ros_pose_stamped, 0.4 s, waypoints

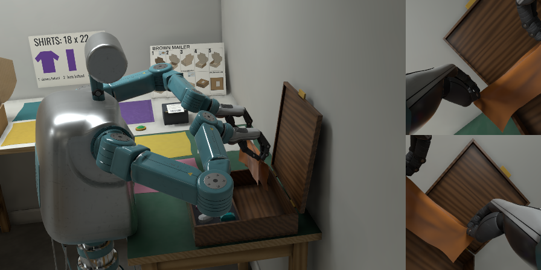R 525 -227 209, 41 -9 -91, 89 -20 42, 0, tips 15 42 123, 20 54 125, 4 54 124. L 567 -40 210, 41 -9 -91, -89 19 -42, 0, tips 16 -43 122, 21 -55 125, 5 -51 123. Base. Camera -109 -1435 899, 32 86 -41, 93 -37 -5
right_pose: {position: {x: 0.5253, y: -0.2268, z: 0.2094}, orientation: {x: 0.762, y: 0.611, z: 0.135, w: 0.165}}
right_gripper: {position: 0.0000}
right_thumb: {thumb_x: 0.0145, thumb_y: 0.0419, thumb_z: 0.1225}
right_index: {index_x: 0.0199, index_y: 0.0544, index_z: 0.1247}
right_middle: {middle_x: 0.0041, middle_y: 0.0542, middle_z: 0.1238}
left_pose: {position: {x: 0.5666, y: -0.0395, z: 0.2103}, orientation: {x: -0.613, y: 0.760, z: -0.166, w: 0.133}}
left_gripper: {position: 0.0000}
left_thumb: {thumb_x: 0.0161, thumb_y: -0.0434, thumb_z: 0.1223}
left_index: {index_x: 0.0208, index_y: -0.0550, index_z: 0.1250}
left_middle: {middle_x: 0.0048, middle_y: -0.0512, middle_z: 0.1233}
base: {forward: 0.0000, left: 0.0000, turn_left: 0.000}

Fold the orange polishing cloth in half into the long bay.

right_pose: {position: {x: 0.5178, y: -0.2782, z: 0.2054}, orientation: {x: 0.763, y: 0.611, z: 0.134, w: 0.165}}
right_thumb: {thumb_x: 0.0174, thumb_y: 0.0566, thumb_z: 0.1165}
right_index: {index_x: 0.0196, index_y: 0.0432, index_z: 0.1199}
right_middle: {middle_x: 0.0045, middle_y: 0.0513, middle_z: 0.1227}
left_pose: {position: {x: 0.5591, y: -0.0899, z: 0.2060}, orientation: {x: -0.613, y: 0.760, z: -0.169, w: 0.136}}
left_thumb: {thumb_x: 0.0174, thumb_y: -0.0555, thumb_z: 0.1169}
left_index: {index_x: 0.0202, index_y: -0.0438, index_z: 0.1205}
left_middle: {middle_x: 0.0049, middle_y: -0.0483, middle_z: 0.1219}
base: {forward: -0.0001, left: 0.0001, turn_left: 0.000}
